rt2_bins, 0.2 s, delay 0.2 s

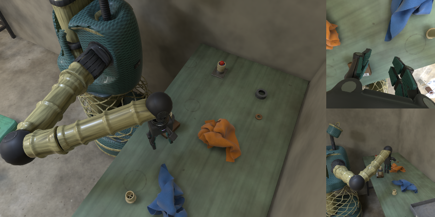R 570 -402 143, 0 1 -100, -65 -76 -1, 58. Base. Camera 810 -811 1003, -29 51 -81, 88 48 -1

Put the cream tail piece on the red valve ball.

0 126 90 124 128 128 128 122 128 128 128
